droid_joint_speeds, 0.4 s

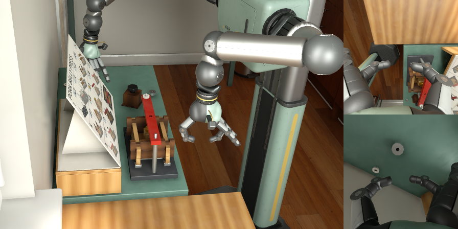R joints 101 65 -122 91 -57 2 -1, 548 -451 78, 17 5 -98, -46 89 -4, 35, tips 0 -27 129, 23 103 129, 0 25 131, -23 103 129. L joints 129 60 -127 129 -77 13 -47, 413 306 223, 0 0 -100, 93 -36 0, 41, tips 0 30 129, 23 -102 129, 0 -29 131, -23 -100 131. Torso joints 763. Base. Camera 1033 1304 1078, -38 -74 -55, -91 42 6

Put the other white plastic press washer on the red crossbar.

[-0.35, -0.28, 0.08, -0.91, 0.27, 0.38, 0.12, 0.72, 0.000, 0.000, 0.000, 0.000, 0.000, 0.000, 0.000, 0.000, 0.000, 0.000, 0.000, 0.000, 0.00, 0.00, 0.00, 0.01, 0.00, 0.00, 0.00, 0.67, 0.000, 0.000, 0.000, 0.000, 0.000, 0.000, 0.000, 0.000, 0.000, 0.000, 0.000, 0.000, 0.000, 0.000, 0.000, 0.000]
